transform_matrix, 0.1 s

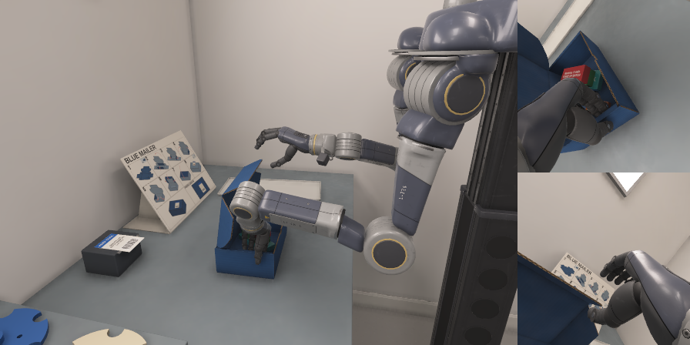R 465 -62 1097, 77 -14 -62, 63 0 78, 56, tips 15 11 124, 21 82 125, 4 83 126, -13 83 122, -28 85 109. L 443 119 862, 8 7 -99, -4 100 7, 4, tips 15 -36 124, 21 -55 126, 4 -55 126, -13 -55 122, -28 -52 109. Base. Camera 225 850 1388, 26 -90 -35, -96 -27 -3
right matrix: 0.107 0.626 0.773 0.465 0.991 -0.002 -0.136 -0.062 -0.084 0.780 -0.620 1.097; gripper: 0.056; thumb: 0.015 0.011 0.124; index: 0.021 0.082 0.125; middle: 0.004 0.083 0.126; ring: -0.013 0.083 0.122; little: -0.028 0.085 0.109
left matrix: -0.996 -0.040 0.084 0.443 -0.034 0.997 0.074 0.119 -0.087 0.071 -0.994 0.862; gripper: 0.004; thumb: 0.015 -0.036 0.124; index: 0.021 -0.055 0.126; middle: 0.004 -0.055 0.126; ring: -0.013 -0.055 0.122; little: -0.028 -0.052 0.109
base: 0.000 0.000 0.000

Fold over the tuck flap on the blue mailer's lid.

right matrix: 0.039 0.762 0.646 0.482 0.996 0.022 -0.087 -0.052 -0.081 0.647 -0.758 1.115; gripper: 0.057; ring: -0.013 0.084 0.122; little: -0.027 0.086 0.109
left matrix: -0.996 -0.044 0.081 0.444 -0.038 0.997 0.074 0.119 -0.084 0.070 -0.994 0.859; gripper: 0.000; thumb: 0.018 -0.070 0.107; index: 0.019 -0.036 0.117; middle: 0.005 -0.049 0.123; ring: -0.013 -0.052 0.121; little: -0.025 -0.048 0.107
